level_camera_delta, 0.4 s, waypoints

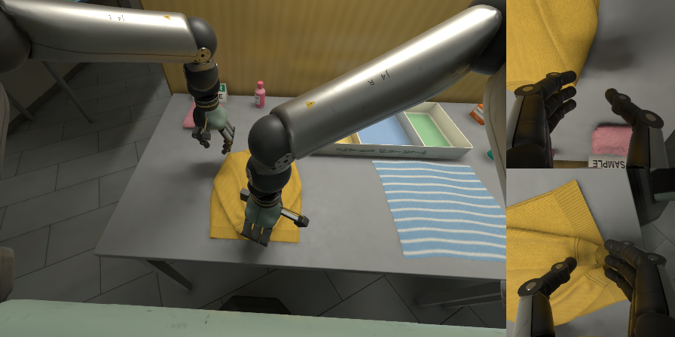R 26 521 218, 0 100 -1, -42 -1 -91, 38, tips 0 -28 144, 23 27 147, 0 27 146, -23 27 147. L -116 474 463, 0 100 2, -100 0 5, 40, tips 0 29 145, 23 -28 147, 0 -28 146, -23 -28 147. Base. Head 3 52. Camera 560, 0 79 61, 100 0 0

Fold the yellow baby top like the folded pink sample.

R490464500500513499501t500499500i500500500m500500500r500500500 L500500500500500500501t500500500i500500500m500500501r500500500 B500500500
